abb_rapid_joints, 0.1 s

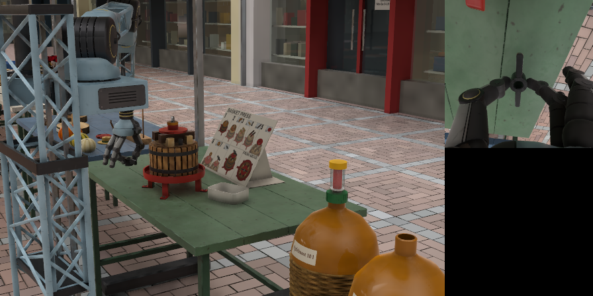R joints -52 77 10 65 -16 39 -116, 503 685 81, 0 0 -100, -100 -5 0, 27, tips 0 -27 175, 30 95 176, 0 23 177, -30 95 176. Torso joints 701. Camera -624 -1579 707, 57 79 -23, 81 -58 -1
MoveAbsJ [-51.7,77.2,10.1,65.0,-16.1,39.1,-116.3], vmax, fine, tool0;
g_MoveTo 27.2;
Set_thumb [0.0,-27.2,174.9];
Set_index [30.3,94.9,176.3];
Set_middle [0.0,23.3,176.9];
Set_ring [-30.3,94.6,176.1];
Set_torso [701.3];

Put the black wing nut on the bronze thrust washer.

MoveAbsJ [-50.4,70.1,10.0,72.6,-15.4,39.1,-117.9], vmax, fine, tool0;
g_MoveTo 12.5;
Set_thumb [0.0,-3.9,166.1];
Set_index [30.3,94.8,176.4];
Set_middle [0.0,-10.8,160.9];
Set_ring [-30.3,94.7,176.0];
Set_torso [702.4];
